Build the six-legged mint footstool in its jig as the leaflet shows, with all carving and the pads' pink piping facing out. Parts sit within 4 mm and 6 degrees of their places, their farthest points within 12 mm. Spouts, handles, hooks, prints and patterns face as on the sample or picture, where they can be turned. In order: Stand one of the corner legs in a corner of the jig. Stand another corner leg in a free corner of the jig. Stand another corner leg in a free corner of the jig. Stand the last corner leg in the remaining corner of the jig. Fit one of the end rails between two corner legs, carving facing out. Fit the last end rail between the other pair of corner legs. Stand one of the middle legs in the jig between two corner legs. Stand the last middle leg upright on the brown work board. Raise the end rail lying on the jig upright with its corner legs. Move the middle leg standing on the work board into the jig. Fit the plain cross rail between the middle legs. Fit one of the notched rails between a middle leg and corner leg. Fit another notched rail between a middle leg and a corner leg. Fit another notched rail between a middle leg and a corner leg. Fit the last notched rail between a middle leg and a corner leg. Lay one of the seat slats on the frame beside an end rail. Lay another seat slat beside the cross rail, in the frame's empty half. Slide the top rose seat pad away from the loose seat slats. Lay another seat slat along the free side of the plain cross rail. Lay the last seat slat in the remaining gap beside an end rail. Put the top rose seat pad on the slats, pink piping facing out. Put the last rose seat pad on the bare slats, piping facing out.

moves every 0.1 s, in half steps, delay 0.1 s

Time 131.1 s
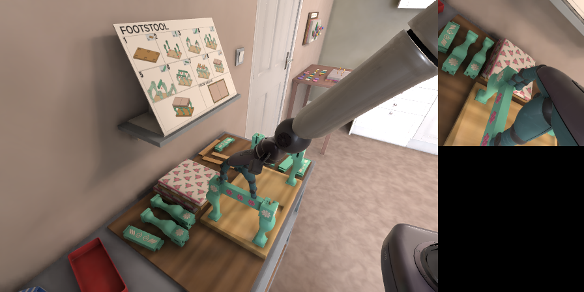C533 R515609365499600501422499563089t515494625i524597625m507597625r490540566l479539559e581489316

Rt500517502i499492501m500492500r500500497
Rt500515502m500494500l501500497
Ri500497500m500498500r500500497
Rt500506500i500501500m500502500r500500497l501501498
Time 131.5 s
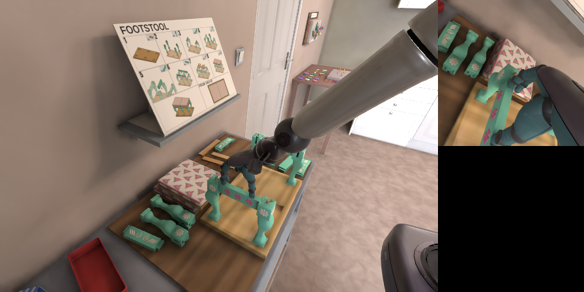C533 R515609365499600501422499563077t515500626i523592626m507591625r490540564l478539558e581489316

R503514500t500502500i500504500m500504500l500500498
R500518500t500501500m500504500r500500497l500500498
R500520500501500501500t500500499i500503500m500504500r500501498l500500499
R500524500t500500499i500502499r500501500
